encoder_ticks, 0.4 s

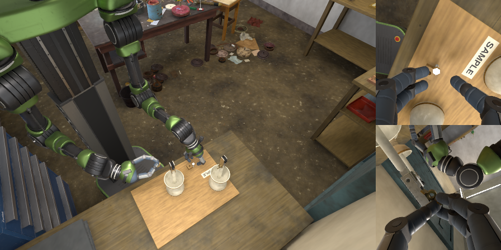R joints -10 -27 127 29 -30 -100, 447 -14 1075, 46 89 0, -80 42 43, 0, tips 0 -5 145, 12 5 146, -12 3 145. L joints -9 -3 108 -11 -67 -164, 504 176 885, 0 0 -100, 99 12 0, 32, tips 0 27 145, 12 -22 146, -12 -22 146. Torso joints 690. Base. Camera 826 -237 1890, -40 45 -80, 76 65 -1
1929,1746,3495,2382,1702,910,0,0,-5,145,12,5,146,-12,3,145,1949,2013,3281,1924,1286,186,32,0,27,145,12,-22,146,-12,-22,146,690,0,0,2048

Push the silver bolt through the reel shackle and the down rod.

1929,1746,3495,2381,1702,911,0,0,5,140,12,-8,139,-12,-2,143,1951,2006,3231,1920,1343,204,23,0,20,144,12,-17,146,-12,-18,146,690,0,0,2048
